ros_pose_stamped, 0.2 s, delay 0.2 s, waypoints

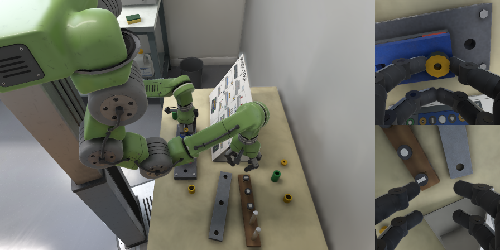R 408 -220 151, 0 0 -100, -69 73 0, 35, tips 18 -26 146, 18 25 146, -18 25 146, -18 -26 147. L 298 45 76, 6 -3 -100, 51 86 0, 18, tips 18 17 146, 18 -17 145, -18 -5 141, -18 4 141. Base. Camera 113 -603 927, 17 62 -77, 94 -32 -5
right_pose: {position: {x: 0.4084, y: -0.2198, z: 0.1511}, orientation: {x: 0.370, y: -0.929, z: -0.001, w: 0.002}}
right_gripper: {position: 0.0347}
right_thumb: {thumb_x: 0.0182, thumb_y: -0.0255, thumb_z: 0.1461}
right_index: {index_x: 0.0184, index_y: 0.0252, index_z: 0.1464}
right_middle: {middle_x: -0.0184, middle_y: 0.0250, middle_z: 0.1463}
right_ring: {ring_x: -0.0184, ring_y: -0.0255, ring_z: 0.1468}
left_pose: {position: {x: 0.2979, y: 0.0452, z: 0.0762}, orientation: {x: 0.265, y: 0.964, z: -0.008, w: 0.033}}
left_gripper: {position: 0.0176}
left_thumb: {thumb_x: 0.0183, thumb_y: 0.0166, thumb_z: 0.1457}
left_index: {index_x: 0.0184, index_y: -0.0169, index_z: 0.1454}
left_middle: {middle_x: -0.0184, middle_y: -0.0054, middle_z: 0.1409}
left_ring: {ring_x: -0.0184, ring_y: 0.0045, ring_z: 0.1409}
base: {forward: 0.0000, left: 0.0000, turn_left: 0.000}

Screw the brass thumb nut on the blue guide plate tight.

right_pose: {position: {x: 0.4089, y: -0.2200, z: 0.1508}, orientation: {x: 0.370, y: -0.929, z: 0.000, w: 0.002}}
right_gripper: {position: 0.0345}
right_thumb: {thumb_x: 0.0182, thumb_y: -0.0256, thumb_z: 0.1461}
right_index: {index_x: 0.0184, index_y: 0.0253, index_z: 0.1463}
right_middle: {middle_x: -0.0184, middle_y: 0.0251, middle_z: 0.1463}
right_ring: {ring_x: -0.0184, ring_y: -0.0250, ring_z: 0.1460}
left_pose: {position: {x: 0.2911, y: 0.0379, z: 0.0780}, orientation: {x: 0.542, y: 0.840, z: -0.018, w: 0.028}}
left_gripper: {position: 0.0030}
left_thumb: {thumb_x: 0.0179, thumb_y: -0.0115, thumb_z: 0.1310}
left_index: {index_x: 0.0184, index_y: 0.0205, index_z: 0.1241}
left_middle: {middle_x: -0.0184, middle_y: 0.0185, middle_z: 0.1262}
left_ring: {ring_x: -0.0184, ring_y: -0.0192, ring_z: 0.1262}
base: {forward: 0.0001, left: -0.0001, turn_left: 0.000}
